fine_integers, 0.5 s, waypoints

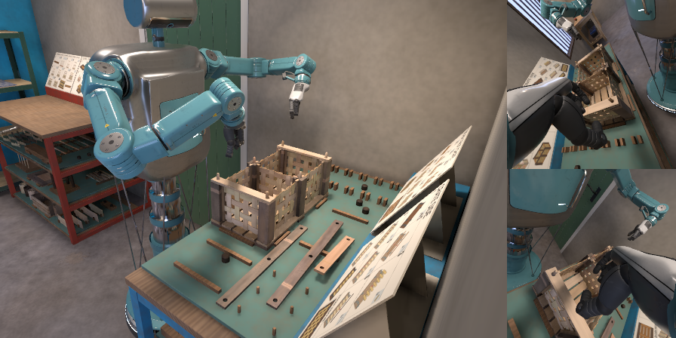R 403 -98 282, 0 0 -100, -27 96 0, 26, tips 17 19 106, 17 75 107, 6 44 74. L 401 352 280, 0 0 -100, -24 97 0, 25, tips 17 -19 107, 17 -75 107, 6 -43 74. Base. Camera 890 -854 655, -44 79 -43, 87 49 2
40299,-9829,28176,-4351,31079,13,2557,1665,1867,10606,1653,7475,10736,609,4373,7397,40135,35151,27960,-3757,31160,48,2535,1680,-1893,10676,1655,-7506,10745,621,-4350,7385,0,0,0

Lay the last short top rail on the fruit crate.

40208,-9822,28141,-4343,31063,18,2534,1659,1858,10603,1651,7474,10711,611,4366,7359,40089,35117,27949,-3750,31173,71,2524,1671,-1878,10674,1652,-7512,10739,623,-4338,7320,-522,-3391,3070
